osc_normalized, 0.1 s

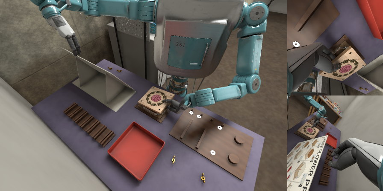R 380 -491 324, 0 0 -100, 61 79 0, 19, tips 15 30 124, 21 64 126, 4 64 125. L 376 -68 56, -38 -89 -24, -8 -23 97, 2, tips 15 -36 124, 16 -61 124, 7 -45 62. Base. Camera 830 -54 656, -61 -18 -77, -25 97 -3

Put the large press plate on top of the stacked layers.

[0.000, 0.000, 0.000, 0.000, 0.000, 0.000, 0.61, 0.000, 0.000, 0.000, 0.000, 0.000, 0.000, 0.000, 0.000, 0.000, 0.000, 0.000, 0.000, 0.000, 0.000, 0.000, 0.69, 0.000, 0.031, 0.000, -0.002, -0.022, 0.002, 0.000, 0.003, 0.013, 0.000, 0.000, 0.000]
